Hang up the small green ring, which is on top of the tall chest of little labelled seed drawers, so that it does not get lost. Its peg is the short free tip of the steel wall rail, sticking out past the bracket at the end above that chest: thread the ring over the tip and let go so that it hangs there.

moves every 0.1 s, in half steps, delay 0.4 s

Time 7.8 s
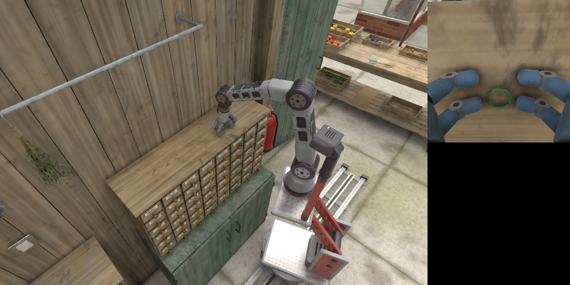C547 R504760516498600503429500429043t518471630i518529630m482529630r482471630e585668472

Rt500511500i500489501m500489500r500511500
Ri500489501m500489500r500510500
Rt500505500i500496500m500495500r500505500
Rt500497500i500496500m500500499r500500499
Rt500499500m500501499
Rt500501500
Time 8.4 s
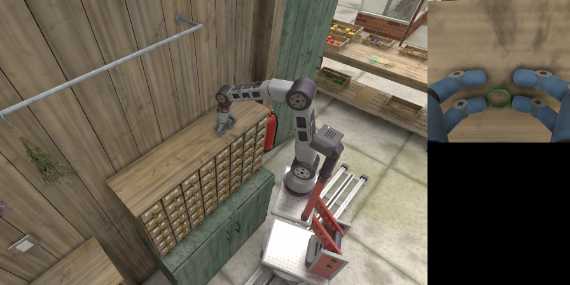C547 R504760516498600503429500429023t518482630i518521630m482522631r482478631e585668472

Rt500499500m500496499r500504499
Rt500501499i500496498m500493498r500507498
hold
Rt500502499i500496498m500492497r500508497
R501494498t500501499
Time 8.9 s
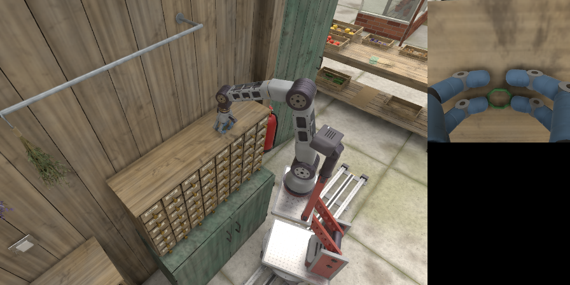C547 R504760516498600503429500429016t518484630i518516630m482522630r482479630e585668472

R501486498
R501472498
R501462498
R504460495
R505468494
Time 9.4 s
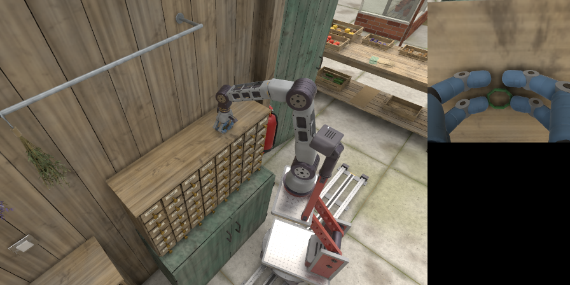C547 R504759516498600503429501429011t518484629i518512628m482522630r482479631e586668472

R504482495
hold
hold
hold
hold
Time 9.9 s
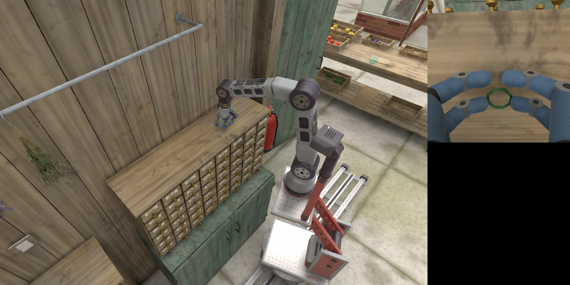C547 R505750515498600503429501429011t518484629i518511628m482522630r482479631e589667470

hold
R500474500496502507500
R500446500491504514500
R502420501488506521500
R500404503485508527500
R505392504484508531500
R503392505481510531500
R500394506481510531500
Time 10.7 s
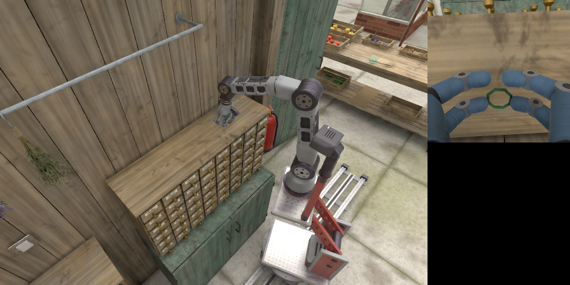C547 R505742514491600499428493431011t518484629i518511628m482522630r482479631e593666469

R502392504481510531500
R503392505481510531500
R503394505483510533500
R502394504483510533500
R502394504480510533500
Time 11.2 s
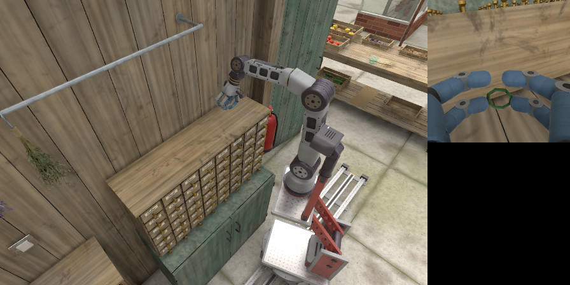C547 R505713515463592486429462441011t518484629i518511628m482522630r482479631e602665465

R502394507480510533500
R503394505483510533500
R502394504483510533500
R499396504480510533500
R499396504480510533500
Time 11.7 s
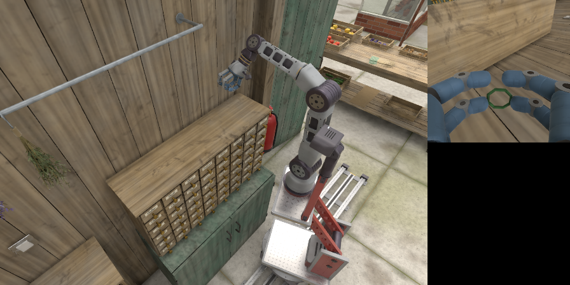C547 R505683517435573476440433457011t518484629i518511628m482522630r482479631e606665464

R500396503483510533500
R497394503483510533500
R493394502480510533500
R486396498481510531500
R480398493484510531500
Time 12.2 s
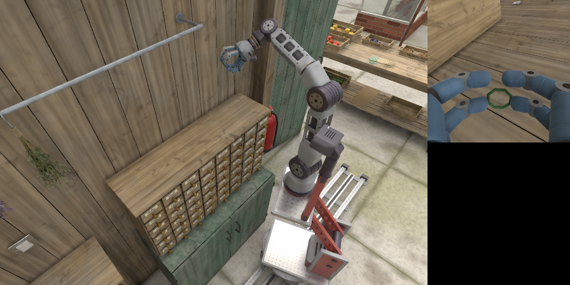C547 R505653518415546473460412475011t518484629i518511628m482522630r482479631e606665464

R469404490484508528500
R465412486485508527500
R469434487488506521500
R479456490491504514500
R487480497
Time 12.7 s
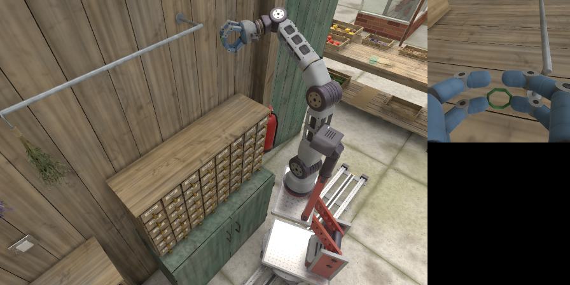C547 R502623517404516477486401492011t518484629i518511628m482522630r482479631e605665466

hold
R500500500
hold
hold
hold
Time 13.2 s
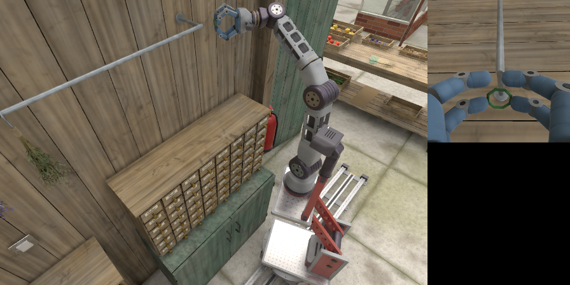C547 R496610514402502480498400500011t518484629i518511628m482522630r482479631e603665467

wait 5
R482500493502500501500
R466500484
R459500481
R461498481
R466500484
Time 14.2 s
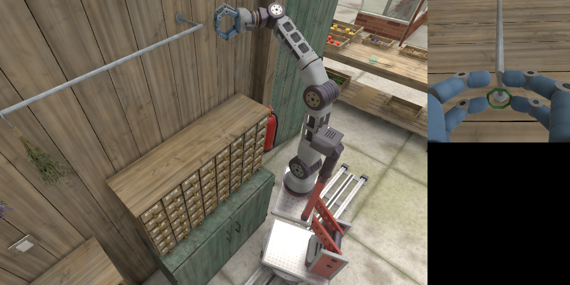C547 R494610514402501480499400500011t518484629i518511628m482522630r482479631e603665467

R473502488
R478500492
R481500492
R485504493
R490506494
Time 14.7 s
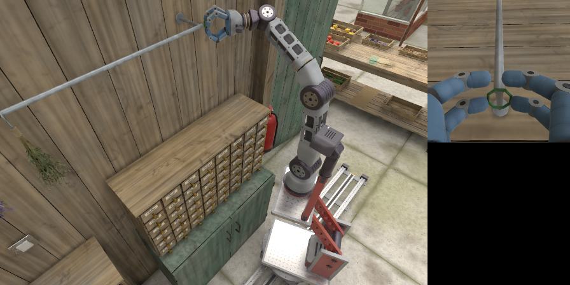C547 R485610509402501480499400500011t518484629i518511628m482522630r482479631e600666468

hold
hold
hold
hold
hold
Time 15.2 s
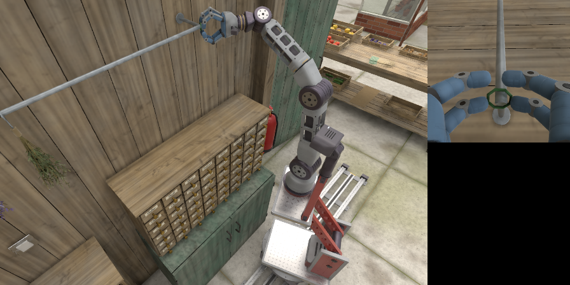C547 R481611508402501480499400500011t518484629i518511628m482522630r482479631e599666469

hold
Rm500493497r500507497
Rt500496501i500506501m500497498r500503498
Rt500489503i500514503m500504500r500495500
Rt500486502i500519503m500509500r500491500
Rt500488502m500510501r500490501
Rt500494500r500493500
R504500501m500503500r500497500
R520500504
R540500508
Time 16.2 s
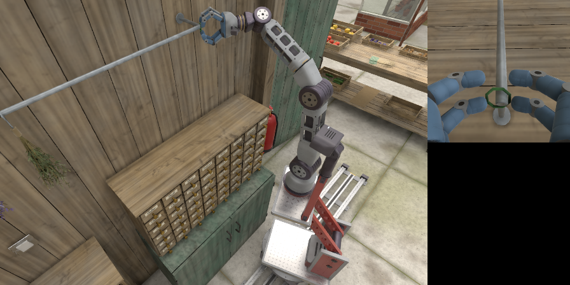C547 R481611508402501480499400500036t518473631i518525631m482526630r482473631e599666469

R561502512
R571508515t500497502i500503502m500503502r500497502
R576510515t500494507i500507507m500506507r500494507
R575510514t500491511i500509511m500509512r500494510
R558508512t500494509i500507509r500493509
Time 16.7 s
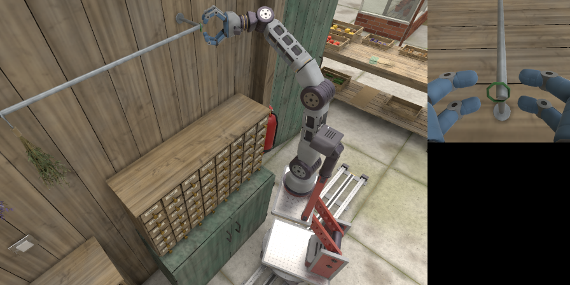C547 R487611509402501480499400500046t518469631i518531631m482531631r482469631e603665466

R538506508t500495506r500496506
R517504504t500498502i500501502
Rt500497501
Rt500500499
hold
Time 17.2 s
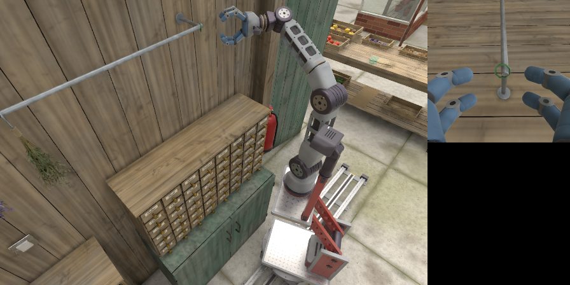C547 R505613513402501480499400500064t518460642i518541641m482541642r482461641e610665459

hold
hold
hold
hold
hold
